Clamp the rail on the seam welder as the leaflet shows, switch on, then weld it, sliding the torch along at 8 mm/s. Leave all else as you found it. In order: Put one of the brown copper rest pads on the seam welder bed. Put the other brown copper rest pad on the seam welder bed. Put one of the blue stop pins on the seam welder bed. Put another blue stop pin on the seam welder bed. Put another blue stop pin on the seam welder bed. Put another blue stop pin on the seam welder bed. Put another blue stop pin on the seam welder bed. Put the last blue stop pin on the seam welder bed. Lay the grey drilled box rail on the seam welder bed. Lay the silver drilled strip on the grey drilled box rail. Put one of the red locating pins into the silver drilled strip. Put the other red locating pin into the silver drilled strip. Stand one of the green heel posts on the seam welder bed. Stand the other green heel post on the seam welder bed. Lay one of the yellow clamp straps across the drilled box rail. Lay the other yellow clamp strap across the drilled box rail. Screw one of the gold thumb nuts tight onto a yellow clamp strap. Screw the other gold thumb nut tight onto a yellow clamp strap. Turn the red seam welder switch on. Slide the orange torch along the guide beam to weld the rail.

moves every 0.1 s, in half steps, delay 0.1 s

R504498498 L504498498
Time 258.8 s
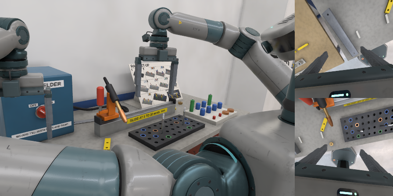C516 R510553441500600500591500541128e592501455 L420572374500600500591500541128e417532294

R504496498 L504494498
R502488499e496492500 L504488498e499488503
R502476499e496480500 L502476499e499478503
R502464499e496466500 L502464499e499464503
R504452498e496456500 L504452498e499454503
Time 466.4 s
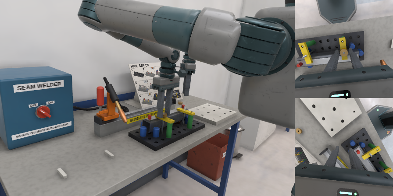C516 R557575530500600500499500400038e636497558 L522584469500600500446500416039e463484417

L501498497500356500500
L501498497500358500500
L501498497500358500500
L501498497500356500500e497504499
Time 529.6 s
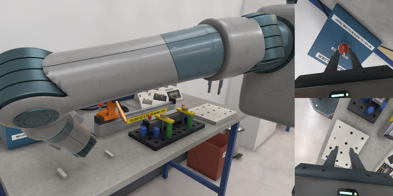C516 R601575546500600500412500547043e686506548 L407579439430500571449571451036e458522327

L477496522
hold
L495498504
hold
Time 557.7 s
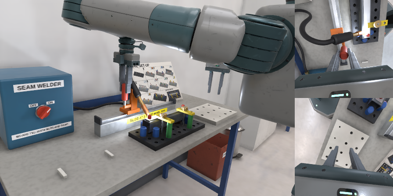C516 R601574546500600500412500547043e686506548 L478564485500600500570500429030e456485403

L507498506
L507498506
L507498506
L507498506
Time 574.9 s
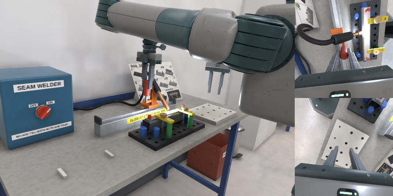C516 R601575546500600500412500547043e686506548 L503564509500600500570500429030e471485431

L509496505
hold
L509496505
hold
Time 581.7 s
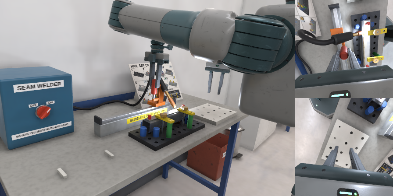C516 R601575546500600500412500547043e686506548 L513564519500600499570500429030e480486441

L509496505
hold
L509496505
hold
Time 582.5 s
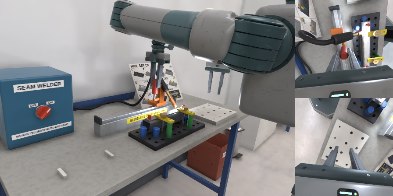C516 R601575546500600500412500547043e686506548 L514564520500600499570500429030e481486442

L509496505
hold
L509496505
hold
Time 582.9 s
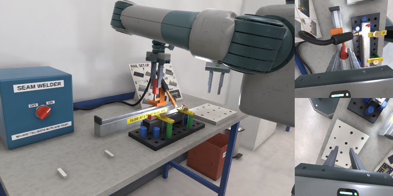C516 R601575546500600500412500547043e686506548 L514564521500600499570500429030e482486443

L509496505
hold
L509496505
hold
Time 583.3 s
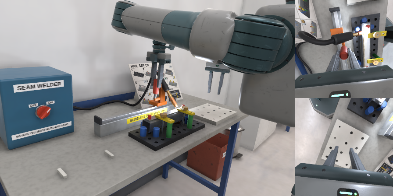C516 R601575546500600500412500547043e686506548 L515564521500600499570500429030e482486443

L509496505
hold
L509496505
hold
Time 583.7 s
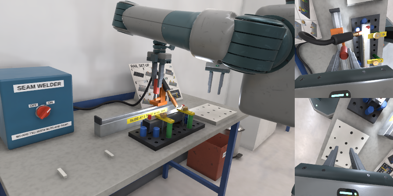C516 R601575546500600500412500547043e686506548 L516564522500600499570500429030e483486444

L509496505
hold
L509496505
hold
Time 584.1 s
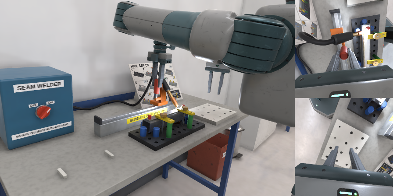C516 R601575546500600500412500547043e686506548 L516564522500600499570500429030e484486445

L509496505
hold
L509496505
hold
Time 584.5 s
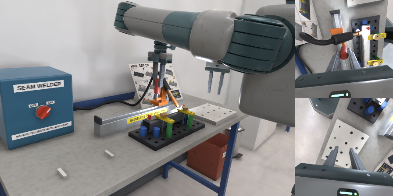C516 R601575546500600500412500547043e686506548 L517564523500600499570500429030e484487445

L509496505
hold
L508496503
L508496503e507500506
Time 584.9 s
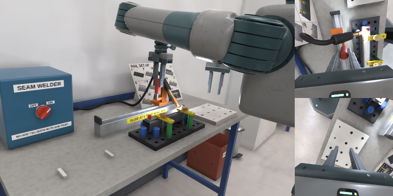C516 R601575546500600500412500547043e686506548 L517564524500600499570500429030e485487446

L508496503e507500506
L509496505e511498508
hold
L509496505
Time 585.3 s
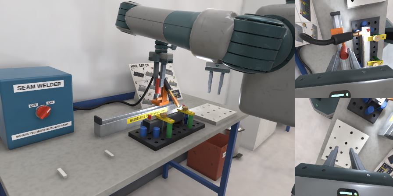C516 R601575546500600500412500547043e686506548 L518564524500600499570500429030e485486446

hold
L509496505
hold
L509496505
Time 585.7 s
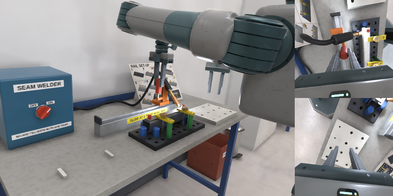C516 R601575546500600500412500547043e686506548 L519564525500600499570500429030e486486447

hold
L509496505
hold
L509496505
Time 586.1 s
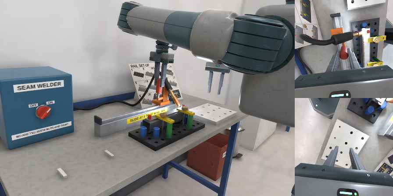C516 R601575546500600500412500547043e686506548 L519564525499600499570500429030e487486447

hold
L508496503
L508496503
L509496505
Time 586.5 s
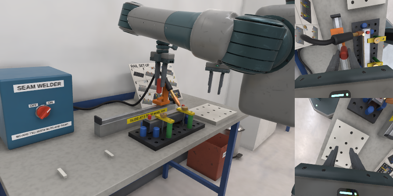C516 R601575546500600500412500547043e686506548 L520564526499600499570500429030e488486448

hold
L509496505
hold
L509496505
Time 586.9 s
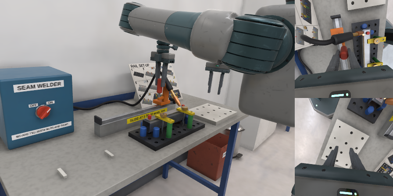C516 R601575546500600500412500547043e686506548 L520564527499600499570500429030e488486449

hold
L509496505
hold
L509496505
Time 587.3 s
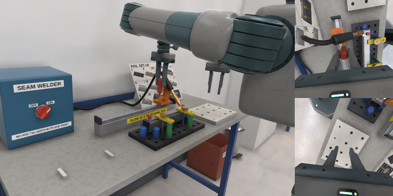C516 R601575546500600500412500547043e686506548 L521564527499600499570500429030e489486449

hold
L509496505
L509496505
L509496505
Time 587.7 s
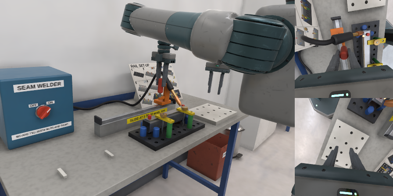C516 R601575546500600500412500547043e686506548 L522564528499600499570500429030e490487450

L509496505
hold
hold
hold
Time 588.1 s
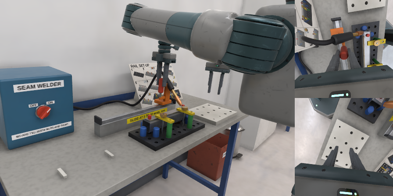C516 R601575546500600500412500547043e686506548 L522564529499600499570500429030e490487450

hold
L504496498502500499516
hold
L502498499
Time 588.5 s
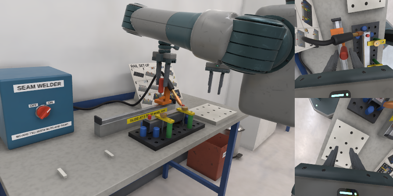C516 R601575546500600500412500547043e686506548 L523564529500600500570500429046e490487450

hold
L498494496
L500474496
L500450496
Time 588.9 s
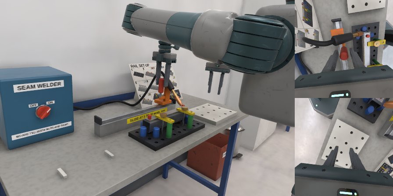C516 R601575546500600500412500547043e686506548 L523563529500600500570500429046e490487450

L500432496
L497424495e511456499
L488422493
L474422488
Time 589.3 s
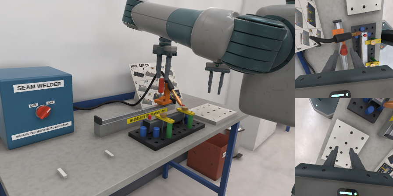C516 R601575546500600500412500547043e686506548 L523553529500600500570500429046e491482449

L457422480
L447422477
L447430477
L455444479
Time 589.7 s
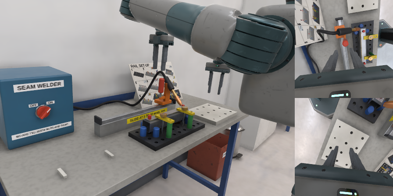C516 R601575546500600500412500547043e686506548 L516540526500600500570500429046e489475446

L473466486
L487482491
hold
hold
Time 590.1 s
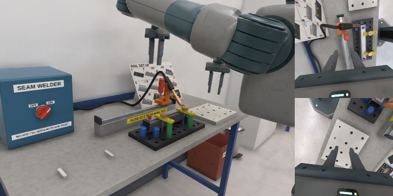C516 R601575546500600500412500547043e686506548 L511535525500600500570500429046e486472443

hold
hold
hold
hold
